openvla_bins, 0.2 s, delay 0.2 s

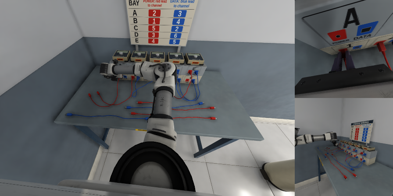R -230 -169 797, 5 -2 100, 100 6 -5, 12. Base. Head 5 50. Camera 544, 0 -64 -77

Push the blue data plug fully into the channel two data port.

129 127 125 128 128 128 65 128 128 128 128 128
